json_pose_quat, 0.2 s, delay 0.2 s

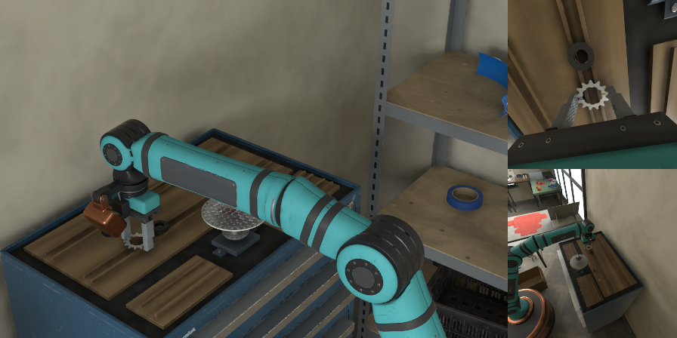R 833 -260 33, 0 0 -100, -92 40 0, 55. Camera 216 1048 1073, 23 -82 -52, -96 -26 -1
{"arm": {"position": [0.833, -0.260, 0.033], "rotation": [0.001, 0.549, -0.836, -0.001], "gripper": 0.055}}

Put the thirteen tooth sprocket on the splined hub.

{"arm": {"position": [0.787, -0.280, 0.116], "gripper": 0.045}}
